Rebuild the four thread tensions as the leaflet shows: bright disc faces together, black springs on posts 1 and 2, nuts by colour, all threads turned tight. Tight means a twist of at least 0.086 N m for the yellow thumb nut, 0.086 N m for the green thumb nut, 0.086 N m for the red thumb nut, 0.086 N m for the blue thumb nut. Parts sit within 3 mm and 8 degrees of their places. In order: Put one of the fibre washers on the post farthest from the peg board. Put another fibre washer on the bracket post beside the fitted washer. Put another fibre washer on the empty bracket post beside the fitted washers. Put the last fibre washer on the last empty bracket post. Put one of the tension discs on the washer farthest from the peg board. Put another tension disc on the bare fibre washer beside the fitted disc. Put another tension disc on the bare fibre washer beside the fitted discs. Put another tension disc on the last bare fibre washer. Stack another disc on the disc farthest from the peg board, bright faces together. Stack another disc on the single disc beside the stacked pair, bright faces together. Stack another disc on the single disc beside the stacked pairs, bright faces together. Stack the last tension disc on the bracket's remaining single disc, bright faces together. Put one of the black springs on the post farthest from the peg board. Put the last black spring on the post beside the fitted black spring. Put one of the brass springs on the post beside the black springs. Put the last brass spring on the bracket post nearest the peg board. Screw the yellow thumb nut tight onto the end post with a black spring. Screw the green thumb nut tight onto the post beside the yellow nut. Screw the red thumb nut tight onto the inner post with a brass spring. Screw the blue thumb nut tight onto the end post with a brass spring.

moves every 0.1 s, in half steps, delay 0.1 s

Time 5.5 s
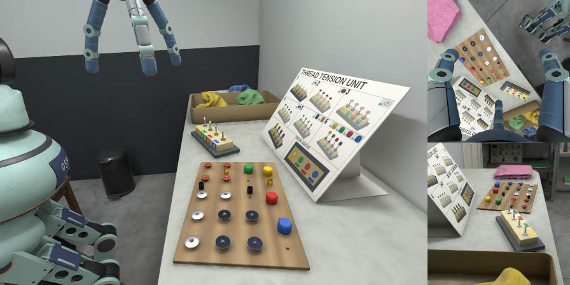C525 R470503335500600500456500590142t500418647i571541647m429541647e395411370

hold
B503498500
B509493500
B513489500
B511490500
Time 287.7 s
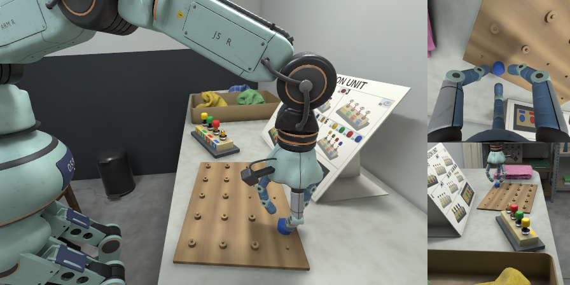C525 R531574323500600501508499600038t500473647i523513646m477513647e455478348

hold
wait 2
R500508500
R499516502
R499522502
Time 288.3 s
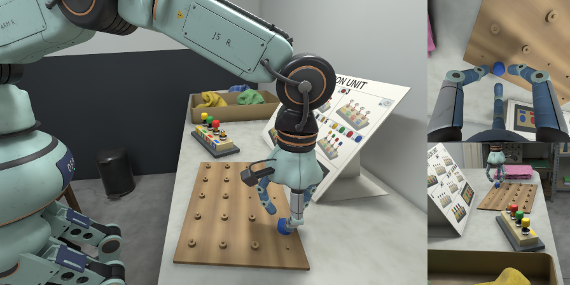C525 R531575323500600500508500600038t500473647i523513646m477513647e455478348

R500524500
R502518501
R502510501
R500504500
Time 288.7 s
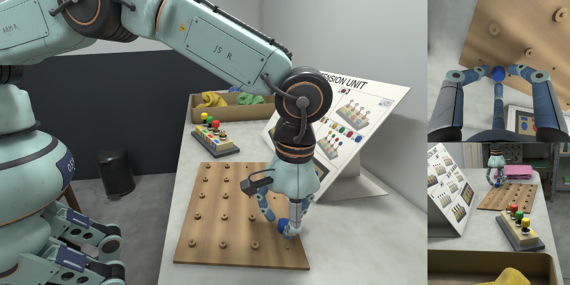C525 R531579323500600500508500600038t500473647i523513646m477513647e456481348

hold
hold
hold
Rt500505500i496498500m505497500
hold
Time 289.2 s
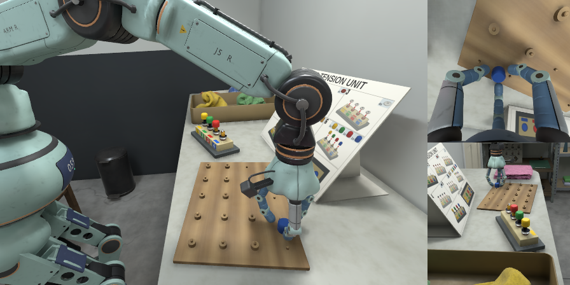C525 R531580323500600500508500600036t500474647i523513647m477513647e456482348

Rt500505500i496498500m505497500
Rt500505500i496497500m505497500
Rt500505500i496497500m505497500
Rt500503500i496497500m505497500
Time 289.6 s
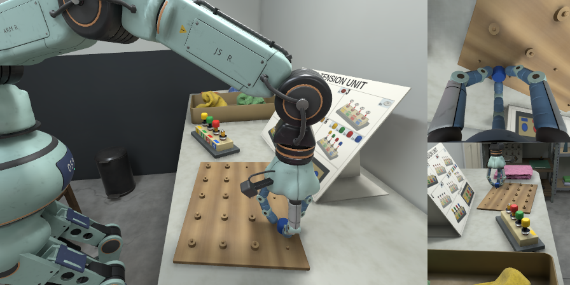C525 R531580323500600500508500600024t500480647i518510647m483510648e456482348

Rt500503499i497499499m504498498
Rt500508496i491495495m510494494
Rt500513494i485492492m516491491
Rt500514493i484491491m517490490
R500492500t500509496i489494495m512492494
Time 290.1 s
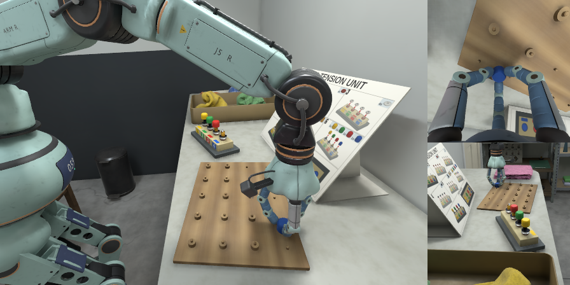C525 R531580323500600500508500600022t500481647i517510646m484509647e456482348

R500480500
R497472508500492500500
R491468525500482500500
R486466553500470500500
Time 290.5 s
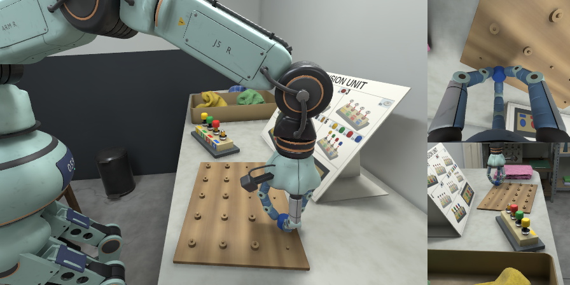C525 R531576323500600500506500600022t500481646i517510646m484509647e455479349

R478466583500456500500
R470466604500448500500
R467466616499444502500i488493494m513492493
R467468621499444502500t500511495i486492493m515491492
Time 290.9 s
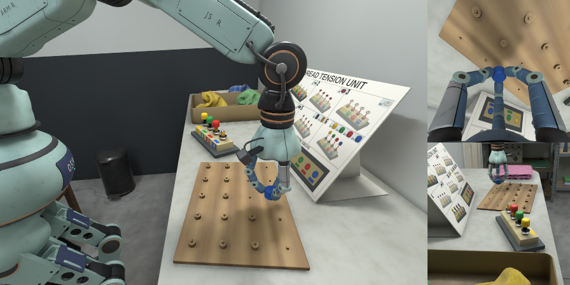C525 R526568343501600500470500595022t500481646i517510646m484509647e451459362

R468472619502446501500t500512495i485491492m516490491
R466474622502446501500t500513494i484491491m517490490
R466474622502446501500
R467476621502446501500t500511495i487493493m514491492
